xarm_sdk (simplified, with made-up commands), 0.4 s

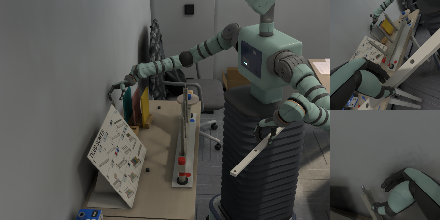R 694 -257 228, 40 75 -52, 88 -47 -1, 36, tips 13 15 104, 18 63 105, 4 64 105. L 302 498 332, 0 0 -100, -54 84 0, 17, tips 12 -27 106, 18 -56 105, 4 -57 107. Base. Camera 1014 1501 1146, -27 -83 -49, -94 34 -4
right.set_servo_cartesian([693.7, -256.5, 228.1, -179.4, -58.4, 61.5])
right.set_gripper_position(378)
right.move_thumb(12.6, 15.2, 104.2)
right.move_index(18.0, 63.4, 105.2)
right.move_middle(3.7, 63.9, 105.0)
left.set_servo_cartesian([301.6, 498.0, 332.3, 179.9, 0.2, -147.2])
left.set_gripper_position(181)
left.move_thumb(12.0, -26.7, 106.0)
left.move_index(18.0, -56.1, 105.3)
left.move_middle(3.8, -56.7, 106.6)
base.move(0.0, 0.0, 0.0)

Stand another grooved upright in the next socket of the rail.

right.set_servo_cartesian([698.0, -250.7, 224.8, -179.4, -58.4, 61.3])
right.set_gripper_position(381)
right.move_thumb(12.7, 14.9, 104.2)
right.move_index(18.0, 63.5, 105.2)
right.move_middle(3.6, 63.2, 105.1)
left.set_servo_cartesian([301.0, 497.8, 332.8, 180.0, 0.2, -147.2])
left.set_gripper_position(27)
left.move_thumb(12.0, -41.7, 101.7)
left.move_index(17.6, -48.7, 103.4)
left.move_middle(4.0, -48.3, 103.7)
base.move(-0.1, -0.2, 0.0)
